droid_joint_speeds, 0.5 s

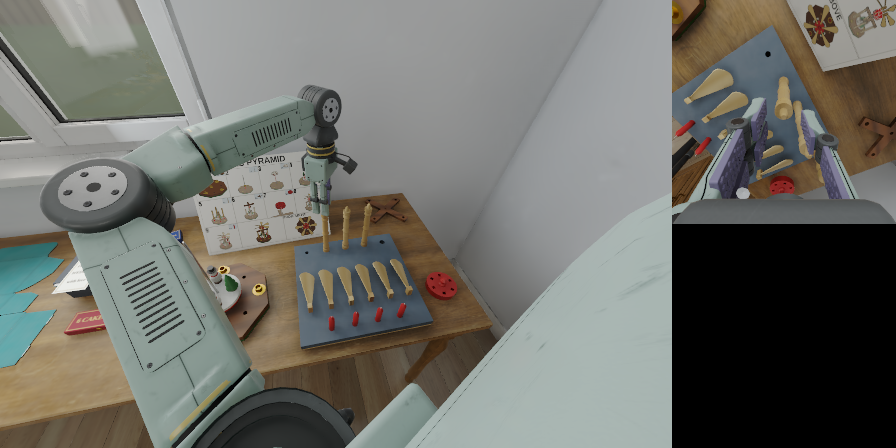R joints -15 112 84 93 67 94 64, 645 -298 219, 0 0 -100, 58 -81 0, 36. Torso joints 603. Base. Head -35 43. Camera 224 -47 598, 60 -42 -68, -57 -82 0

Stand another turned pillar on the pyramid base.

[-0.01, -0.10, 0.10, 0.10, 0.11, -0.12, -0.04, 0.70, 0.000, 0.000, 0.000, 0.000, 0.00, 0.00]
